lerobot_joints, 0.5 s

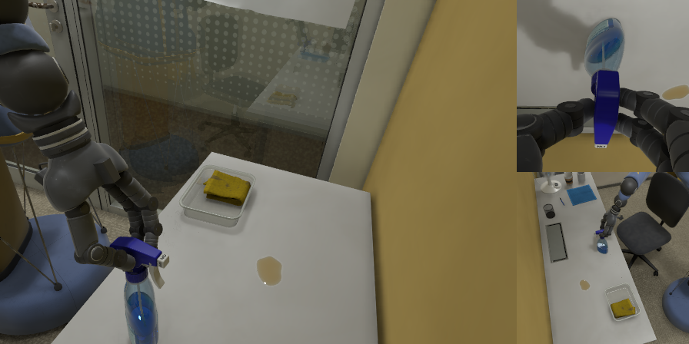R joints 30 114 -30 122 -64 -1 53, 538 -729 236, 38 -19 -90, 48 88 2, 16, tips 0 -18 176, 15 21 178, -15 20 178. Torso joints 552. Camera 618 -1084 627, 22 80 -55, 98 -18 13
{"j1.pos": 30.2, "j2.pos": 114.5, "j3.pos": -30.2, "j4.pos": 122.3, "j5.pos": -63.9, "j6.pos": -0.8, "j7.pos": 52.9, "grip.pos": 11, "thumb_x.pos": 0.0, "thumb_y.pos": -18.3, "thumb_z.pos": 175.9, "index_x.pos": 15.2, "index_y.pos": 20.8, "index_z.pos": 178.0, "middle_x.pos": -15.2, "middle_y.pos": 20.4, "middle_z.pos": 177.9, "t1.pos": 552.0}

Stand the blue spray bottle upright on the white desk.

{"j1.pos": 30.3, "j2.pos": 114.0, "j3.pos": -31.4, "j4.pos": 122.5, "j5.pos": -63.1, "j6.pos": -2.0, "j7.pos": 52.8, "grip.pos": 1, "thumb_x.pos": 0.0, "thumb_y.pos": 9.8, "thumb_z.pos": 161.6, "index_x.pos": 15.2, "index_y.pos": -4.2, "index_z.pos": 167.0, "middle_x.pos": -15.2, "middle_y.pos": -2.8, "middle_z.pos": 168.5, "t1.pos": 552.1}
